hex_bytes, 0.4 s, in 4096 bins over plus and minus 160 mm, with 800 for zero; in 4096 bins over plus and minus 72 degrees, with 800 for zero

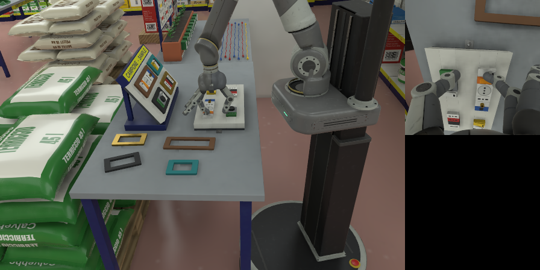R 7 702 1260, 5 100 0, -99 5 10, 51, tips 0 -40 176, 30 123 159, 0 34 176, -30 122 159. Base. Camera 773, -4 55 84, 100 7 0

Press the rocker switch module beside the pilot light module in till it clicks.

7FB7EF73280080080099980080080080080080080082B80C800800800800800800
